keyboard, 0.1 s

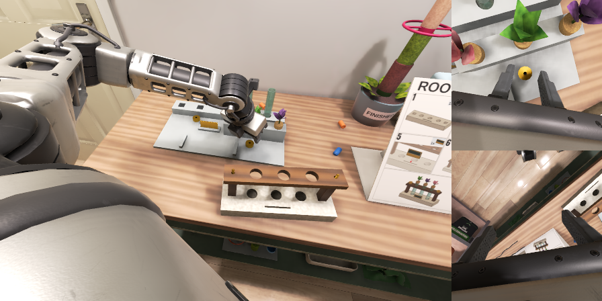R 295 161 9, 0 100 0, -77 0 64, 110. L 73 425 430, 28 90 32, 76 -1 -65, 40. Base. Head 40 49. Camera 482, 0 76 66, 100 0 0

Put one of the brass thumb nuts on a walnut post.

L> f1
